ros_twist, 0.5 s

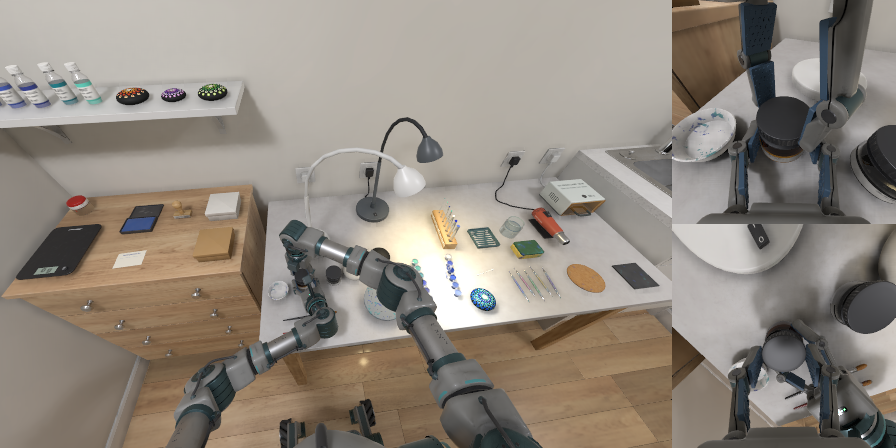R 595 6 61, 0 0 -100, -53 -85 0, 54. L 593 6 20, 90 22 -38, 24 -97 0, 54. Camera 117 -16 848, 65 -13 -75, -20 -98 0

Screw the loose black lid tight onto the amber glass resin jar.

right_twist: {linear: {x: 0.000, y: 0.000, z: -0.001}, angular: {x: 0.00, y: -0.02, z: -1.87}}
right_gripper: {position: 0.041}
left_twist: {linear: {x: 0.000, y: 0.000, z: 0.000}, angular: {x: 0.00, y: 0.00, z: 0.00}}
left_gripper: {position: 0.041}
